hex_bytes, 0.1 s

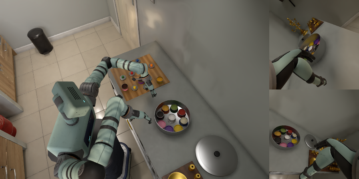R -53 864 392, 0 100 0, 100 0 -8, 81, tips 13 -10 103, 18 89 104, 3 90 105. L 11 1118 727, 1 100 0, -61 1 80, 64, tips 12 -1 105, 18 -78 105, 3 -78 105. Base. Camera 1232, -8 82 56, 100 9 0

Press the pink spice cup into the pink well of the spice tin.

80080080080080080000080080080080080080080080080087B9228017F57E97E233F800800800800800800800800800800800800
